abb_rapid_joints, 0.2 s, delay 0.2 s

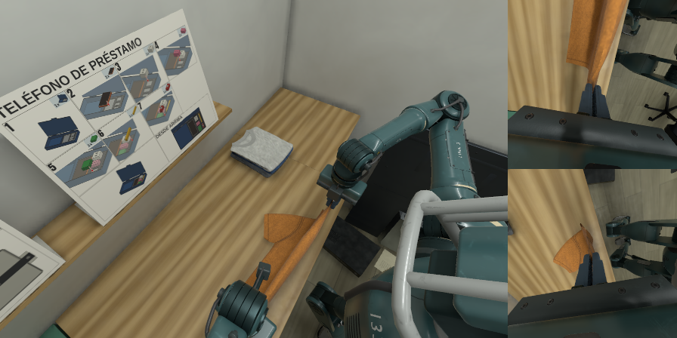R joints 124 63 -109 137 -71 87 -19, 298 -219 185, 0 0 -100, -100 -1 0, 4. L joints 119 52 -103 136 110 -84 -9, 298 169 185, 0 0 -100, -100 -1 0, 4. Torso joints 322. Base. Camera 241 219 825, 38 -49 -79, -78 -62 0
T_ROB_R: MoveAbsJ [124.2,63.2,-108.8,137.3,-71.1,87.3,-19.4], vmax, fine, tool0;
T_ROB_R: g_MoveTo 3.8;
T_ROB_L: MoveAbsJ [119.2,52.4,-103.2,136.0,109.6,-84.5,-8.6], vmax, fine, tool0;
T_ROB_L: g_MoveTo 3.7;
Set_torso [322.4];
Set_base [0.0,0.0,0.0];

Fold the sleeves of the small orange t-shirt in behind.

T_ROB_R: MoveAbsJ [122.3,61.9,-109.7,135.6,-72.5,86.6,-20.1], vmax, fine, tool0;
T_ROB_R: g_MoveTo 3.5;
T_ROB_L: MoveAbsJ [117.4,51.8,-104.2,134.4,108.1,-84.0,-9.8], vmax, fine, tool0;
T_ROB_L: g_MoveTo 2.9;
